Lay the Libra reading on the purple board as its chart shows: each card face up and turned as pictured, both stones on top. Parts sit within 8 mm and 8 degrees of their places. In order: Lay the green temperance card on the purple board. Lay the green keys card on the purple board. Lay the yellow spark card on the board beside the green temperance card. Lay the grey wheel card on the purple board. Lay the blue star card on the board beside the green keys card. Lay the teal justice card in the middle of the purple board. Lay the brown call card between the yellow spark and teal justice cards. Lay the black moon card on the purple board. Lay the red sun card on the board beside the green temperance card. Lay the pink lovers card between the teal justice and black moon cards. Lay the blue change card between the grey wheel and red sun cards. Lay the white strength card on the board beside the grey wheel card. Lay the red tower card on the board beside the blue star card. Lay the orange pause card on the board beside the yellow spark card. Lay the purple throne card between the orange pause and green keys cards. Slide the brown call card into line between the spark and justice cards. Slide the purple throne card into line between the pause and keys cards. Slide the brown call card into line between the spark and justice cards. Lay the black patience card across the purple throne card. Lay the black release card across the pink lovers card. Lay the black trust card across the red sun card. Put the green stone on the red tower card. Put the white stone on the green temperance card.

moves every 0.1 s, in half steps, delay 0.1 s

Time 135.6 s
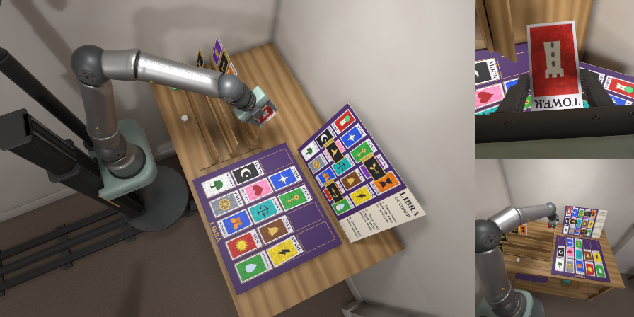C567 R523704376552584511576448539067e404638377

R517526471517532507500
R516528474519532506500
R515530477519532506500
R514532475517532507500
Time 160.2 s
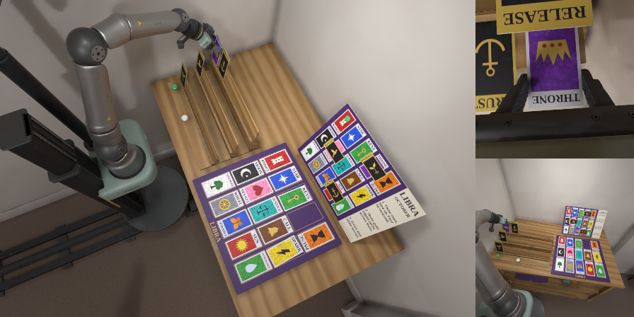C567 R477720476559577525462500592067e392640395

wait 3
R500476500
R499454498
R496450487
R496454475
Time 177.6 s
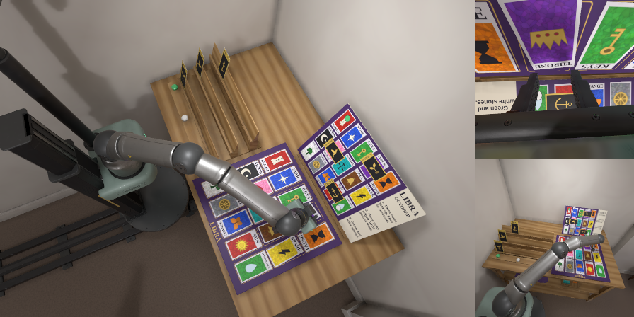C567 R569753306554578533448500585042e461696331

R515524508
R504514503
hold
hold
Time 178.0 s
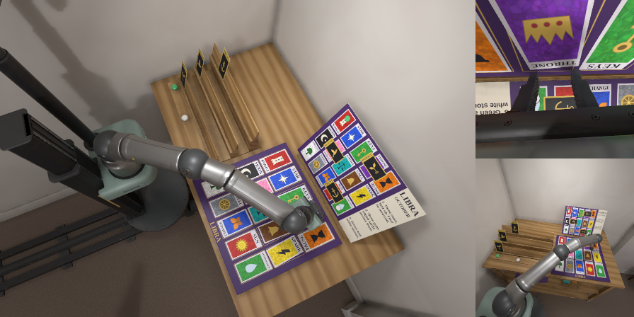C567 R573757308555577534447500585042e462699331

hold
R499504498
R499510498
R499512498
R500508500
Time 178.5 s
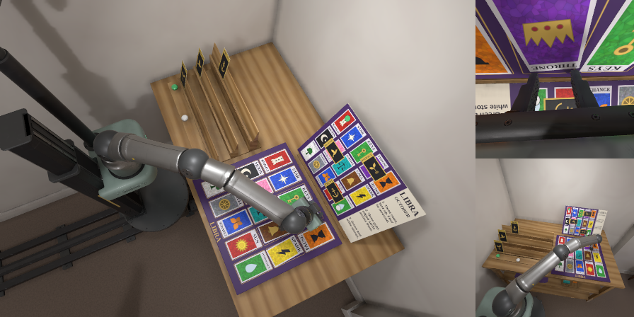C567 R572758308555577534447500585042e462699331

R498504501
hold
R500504500
hold
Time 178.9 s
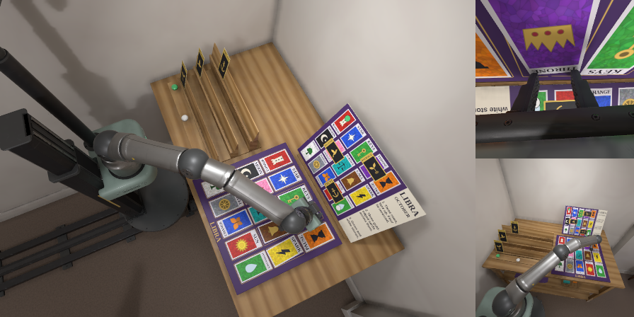C567 R572759308555576534447500585042e462699331

R502504499500502500500
R502504499500504500500
R502504499
R502504499500502500500
R502504499500504500500
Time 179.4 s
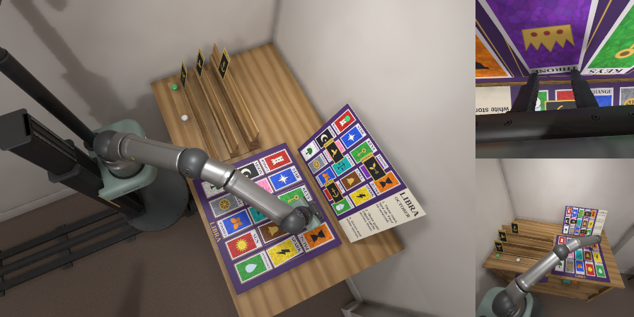C567 R572759308556576533449500586042e462699331

R504504498e505504511
R504504498498502501500e504506509
R502504499498504501500
R502504499
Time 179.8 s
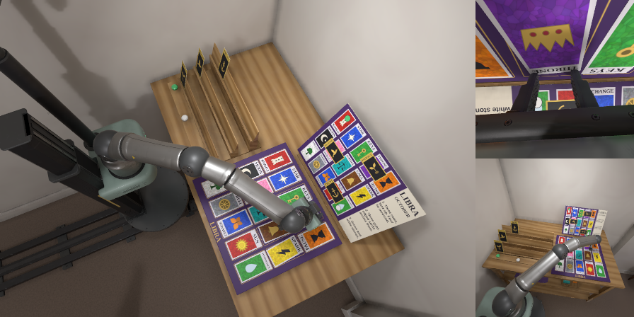C567 R573759308556576532450500587042e462698333

R502504499500502500500
R502504499500504500500
R504504500
R504504500501502502500
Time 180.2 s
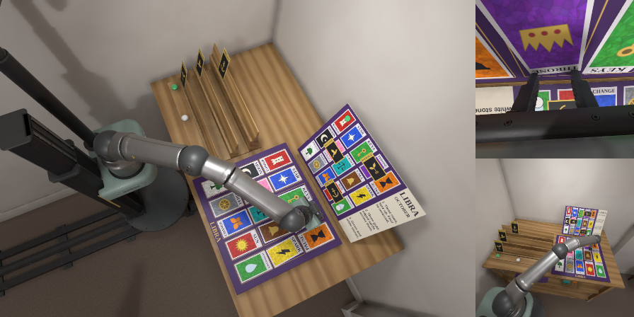C567 R573759308557576530453500588042e462698334

R502504499500504500500
R502504499
R502504499500502500500
R502504499501502502500
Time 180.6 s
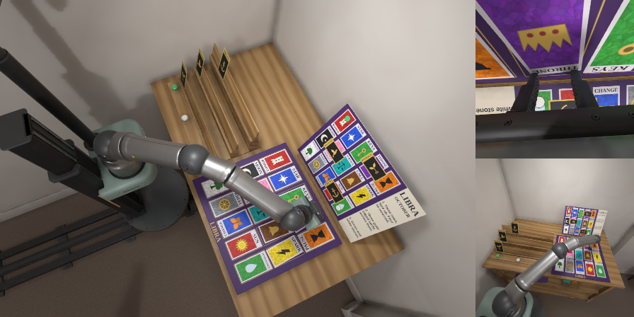C567 R573759308558576529454500589042e462697334

R502504499499504503500
R502504499498504501500
R502504499500504500500
hold
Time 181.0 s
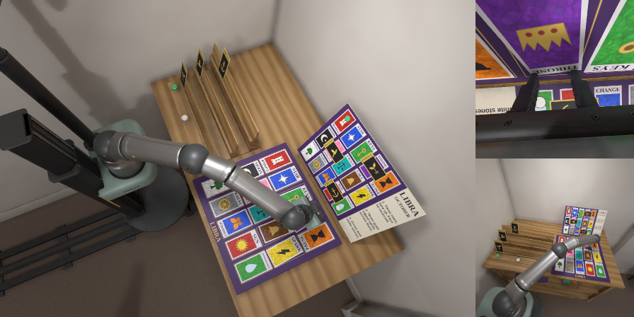C567 R574759308558577528456500590042e462697335

R504504498500502500500
R504504498500504500500
hold
R502504499500502500500
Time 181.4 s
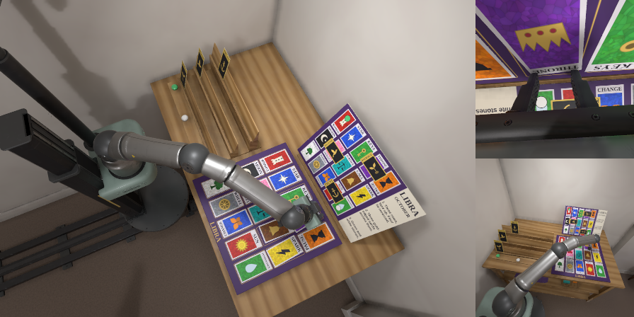C567 R574759308558577527458500591042e462697335

R502504499500504500500
hold
R502504499500502500500
R504504498500504500500
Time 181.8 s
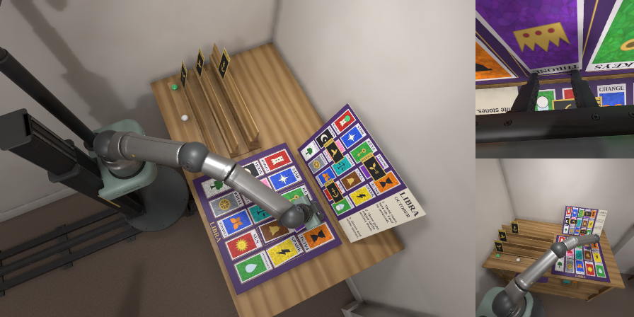C567 R574759307559576526460500592042e462696336

hold
R503504501498502501500
R503504501498504501500
R504504500500504500500
